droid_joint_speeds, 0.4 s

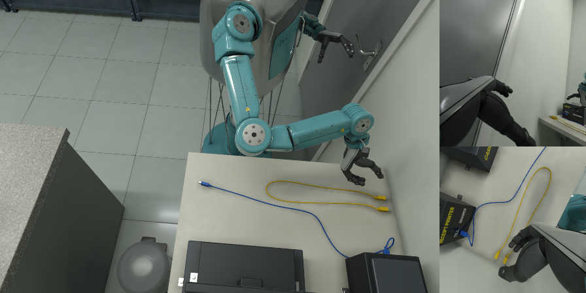R joints 62 46 -62 102 46 -83 -142, 577 -271 150, 90 7 -43, -41 -21 -89, 45, tips 15 17 125, 21 76 125, 4 77 125. L joints -44 0 18 128 118 -42 -52, 278 192 117, 52 -80 -30, -80 -32 -51, 96, tips 15 12 123, 21 -106 124, 4 -106 125. Torso joints 420. Base. Camera 378 -822 936, -26 42 -87, 82 57 3

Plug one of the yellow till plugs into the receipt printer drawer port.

[0.05, 0.05, -0.04, 0.08, 0.01, 0.00, 0.05, 0.53, 0.000, 0.000, 0.000, 0.000, 0.000, 0.000, 0.000, 0.000, 0.000, 0.08, -0.27, 0.17, 0.01, -0.18, -0.29, 0.11, 0.00, 0.000, 0.000, 0.000, 0.000, 0.000, 0.000, 0.000, 0.000, 0.000, -0.084, 0.000, 0.000, 0.000]
